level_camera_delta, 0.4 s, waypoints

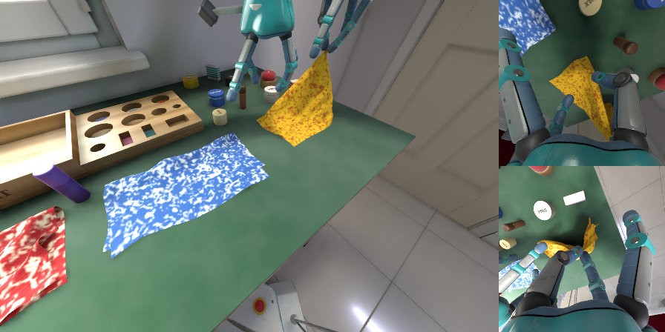R 166 85 415, -6 100 7, 78 9 -62, 0, tips 0 -7 126, 75 0 122, 0 4 126, -76 0 122. L 34 129 338, 8 100 5, -75 3 66, 41, tips 0 28 123, 96 0 109, 0 -27 123, -96 0 109. Base. Head -8 48. Camera 1006, 0 74 67, 100 0 0

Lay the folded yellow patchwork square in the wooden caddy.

R500500500t500539462i500500500m500452442r500500500 L511558525501502492496t500496500i500500500m500503500r500500500
